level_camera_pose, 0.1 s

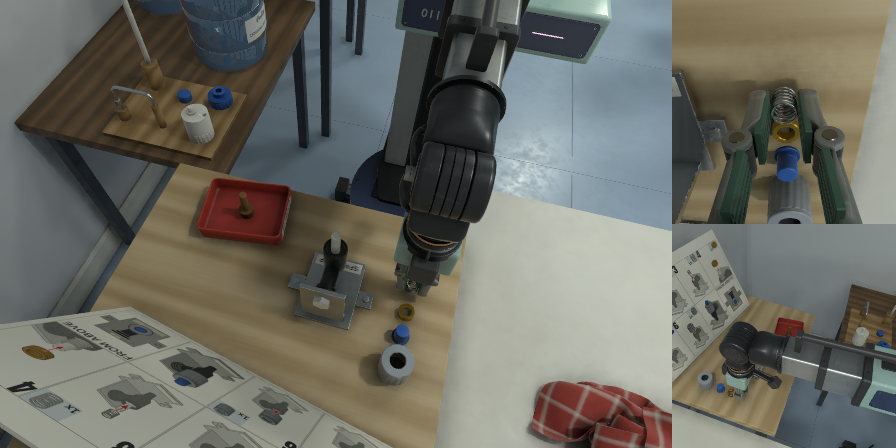R 119 584 275, 0 100 0, 96 0 -28, 19. Camera 617, 1 84 54, 100 -2 0
R530646319500600500596500472019

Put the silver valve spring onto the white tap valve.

R529634319500600500596500472016
